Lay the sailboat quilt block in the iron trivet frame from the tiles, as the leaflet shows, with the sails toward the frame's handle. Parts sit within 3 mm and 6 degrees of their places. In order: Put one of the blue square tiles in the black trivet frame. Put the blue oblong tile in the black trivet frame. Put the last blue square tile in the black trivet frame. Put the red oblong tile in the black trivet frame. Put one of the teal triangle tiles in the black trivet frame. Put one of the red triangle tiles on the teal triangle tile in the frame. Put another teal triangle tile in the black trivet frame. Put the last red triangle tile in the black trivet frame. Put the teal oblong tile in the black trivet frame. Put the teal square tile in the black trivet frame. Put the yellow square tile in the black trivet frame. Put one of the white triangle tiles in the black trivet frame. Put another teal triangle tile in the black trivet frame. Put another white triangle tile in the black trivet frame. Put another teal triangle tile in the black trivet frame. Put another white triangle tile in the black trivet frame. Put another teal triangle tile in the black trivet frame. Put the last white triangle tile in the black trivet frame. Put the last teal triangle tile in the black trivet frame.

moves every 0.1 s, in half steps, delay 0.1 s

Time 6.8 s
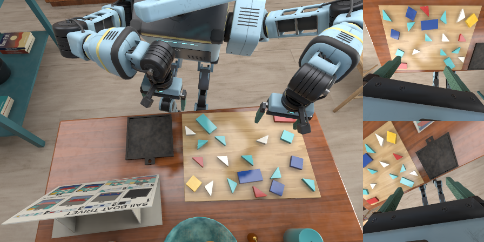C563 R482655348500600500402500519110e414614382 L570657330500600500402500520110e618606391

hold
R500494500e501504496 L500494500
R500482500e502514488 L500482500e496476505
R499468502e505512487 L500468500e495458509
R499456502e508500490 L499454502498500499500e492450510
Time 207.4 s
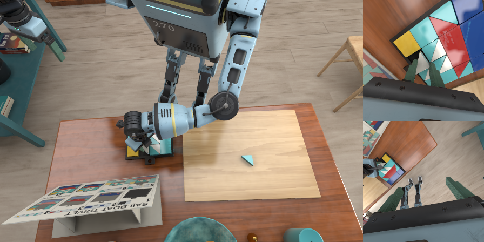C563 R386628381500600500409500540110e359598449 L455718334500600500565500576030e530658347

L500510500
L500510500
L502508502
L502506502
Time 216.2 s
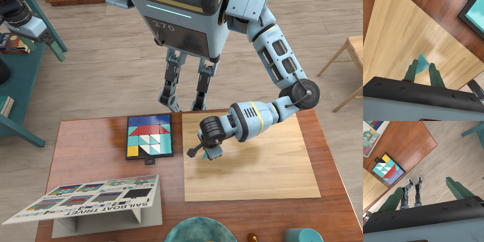C563 R386628381500600500409500540110e359598449 L519710324500600500457500590030e591650351

L449500504500462502500
L449500504500464502500
L449500502498464500500
L449500502498464500500
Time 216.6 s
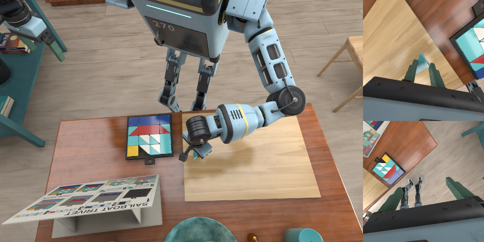C563 R386628381500600500409500540110e359598449 L507710325500600500433500574030e581655348

L449500502500464500500
L447500502500464500500
L447498504498464500500
L447498504498462502500e452506495
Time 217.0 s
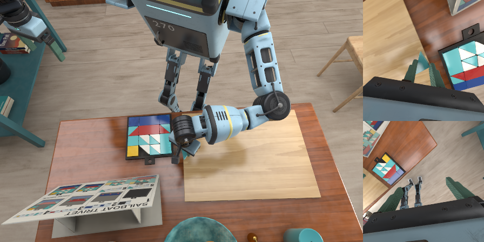C563 R386628381500600500409500540110e359598449 L496710325500600500415500553030e569658346

L449500502500462502500
L449500502500464500500
L449500504500464500500
L447498504500464502500
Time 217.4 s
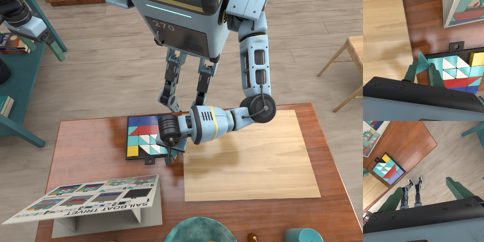C563 R387628381500600500409500540110e359598449 L484710326500600500403500526030e558660346

L449500502500464502500
L449500502498464500500
L449500504498464500500
L447500504500464500500
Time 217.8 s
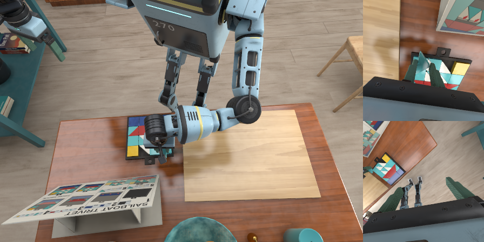C563 R387628381500600500409500540110e359598449 L473710326500600500400500498030e547662347

L449500502500462500500
L451500502498462502500
L455504503498464502500e457496507
L459506503500464500500
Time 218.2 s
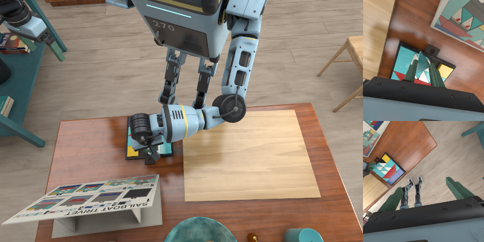C563 R386628381500600500409500540110e359598449 L462710327500600500405500469030e535663349

L462506502500464500500
L466508502500464502500
L473512503498464502500
L480514502498464500500
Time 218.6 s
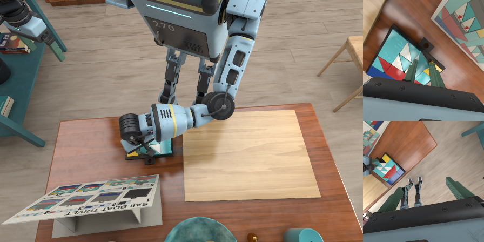C563 R386628381500600500409500540110e359598449 L453712327500600500417500444030e526662351

L484516500500468500500
L490518501500474500500
L496518502500486500500
L500514500
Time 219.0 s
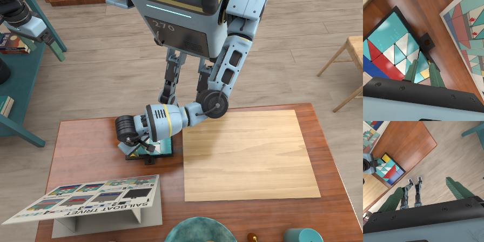C563 R386628381500600500409500540110e359598449 L450716328500600500433500425030e521664354

L502508500
hold
hold
hold
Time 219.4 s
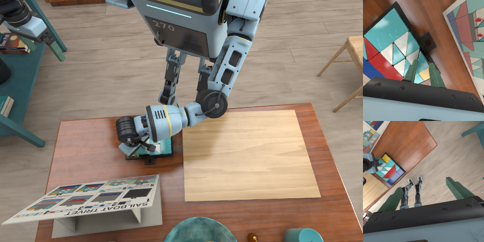C563 R386628381500600500409500540110e359598449 L450718328500600500434500424030e521665355

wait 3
L500500500500498500500
hold
hold
L500502500
L500504500
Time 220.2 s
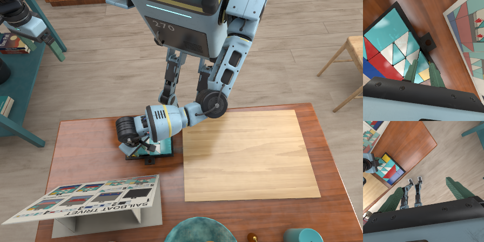C563 R386628381500600500409500540110e359598449 L450718328500600500435500424030e521665355

L500508500
L500510500
L500510500
L498508500
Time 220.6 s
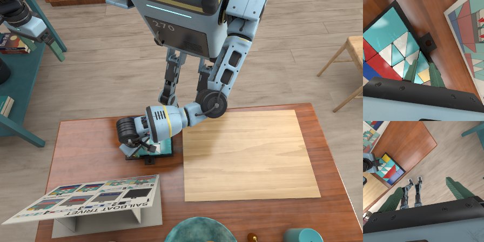C563 R386628381500600500409500540110e359598449 L450719328500600500435500424030e521665355

L498508500
L500508500
L500506500
L500504500
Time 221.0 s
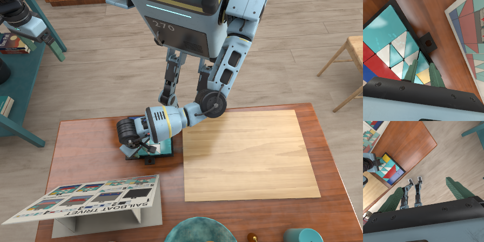C563 R386628381500600500409500540110e359598449 L449721328500600500435500424030e521665356

hold
hold
hold
L500500500500500500510
L500500500500500500507
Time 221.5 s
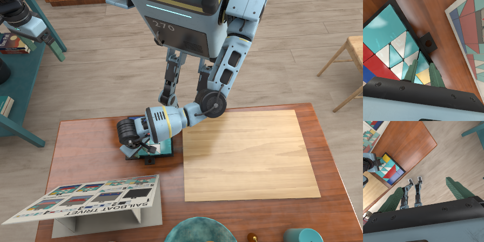C563 R386628381500600500409500540110e359598449 L449722328500600500435500424030e521666356

hold
hold
hold
hold
L500480500500500500540
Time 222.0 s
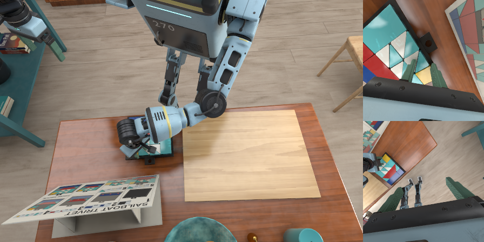C563 R386628381500600500409500540110e359598449 L449722328500600500435500424037e521666356

L500458500500500500540
L500434504500500500540e506478483
L499418510500498500540e504472478
L496406520500498500536
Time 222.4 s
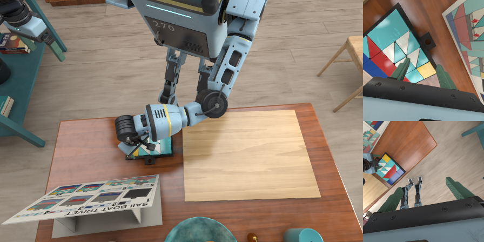C563 R386628381500600500409500540110e359598449 L449713328500600500435500424074e521663354

L492404531e496466483
L492412537e499454478
L494426538e499448476
L494448532e500456480
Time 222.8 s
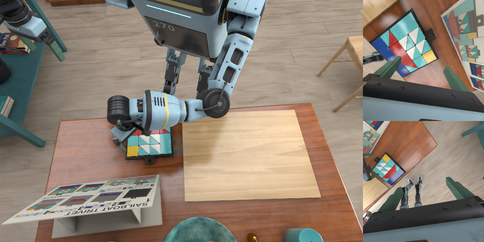C563 R386628381500600500409500540110e359598449 L448692334500600499436499423110e521655349

L496468522e500466486
L497486512e501482494
hold
L500500500
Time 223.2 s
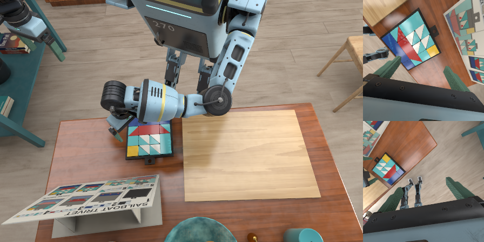C563 R386628381500600500409500540110e359598449 L447684339500600500436500423110e521648346

hold
hold
hold
hold
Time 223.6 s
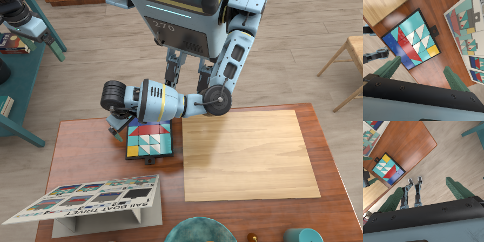C563 R386628381500600500409500540110e359598449 L447684339500600500436500423110e521648346

hold
hold
hold
hold
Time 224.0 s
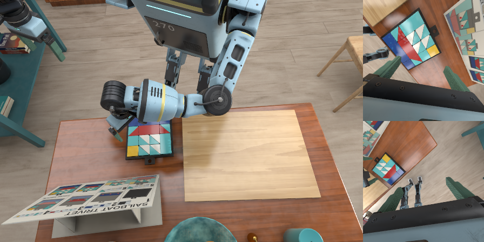C563 R386628381500600500409500540110e359598449 L447684339500600500436500423110e521648346

hold
hold
hold
hold
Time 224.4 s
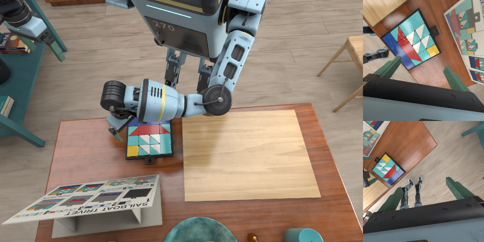C563 R386628381500600500409500540110e359598449 L447684339500600500436500423110e521648346

done
